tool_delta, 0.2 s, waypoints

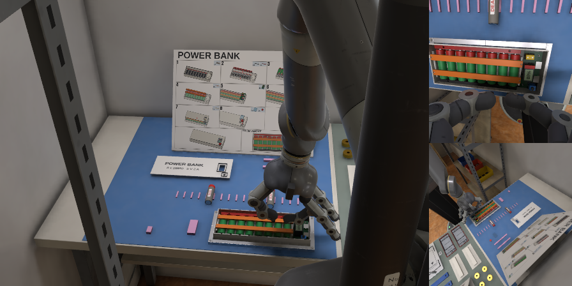R 109 789 818, -14 99 3, 98 15 -15, 12, tips 0 -19 158, 30 124 158, 0 16 160, -30 123 158. Base. Camera 860, -3 57 82, 100 5 0

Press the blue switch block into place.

R498498500501500500501t500500500i500500500m500500500r500501499 B500500500
